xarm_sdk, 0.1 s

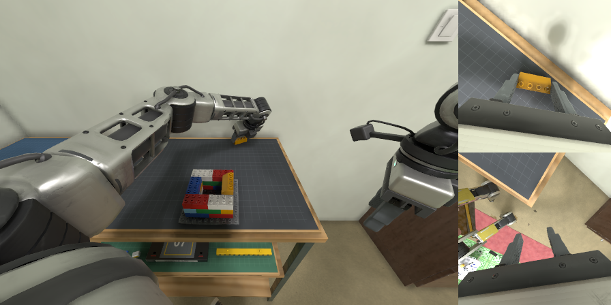R 402 -93 144, 0 0 -100, 98 -19 0, 48. L 647 335 43, 27 48 -84, 87 -49 0, 62. Base. Camera 114 48 405, 67 44 -59, 55 -84 0
right.set_servo_cartesian([401.8, -93.5, 143.7, -179.8, 0.1, 79.1])
right.set_gripper_position(374)
left.set_servo_cartesian([646.8, 335.3, 43.3, -179.7, -33.3, 60.5])
left.set_gripper_position(482)
base.move(0.0, 0.0, 0.0)

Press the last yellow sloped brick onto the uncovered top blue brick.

right.set_servo_cartesian([401.3, -93.4, 144.1, -179.9, 0.1, 79.1])
left.set_servo_cartesian([625.5, 334.3, 65.3, -179.7, -33.3, 53.0])
left.set_gripper_position(405)
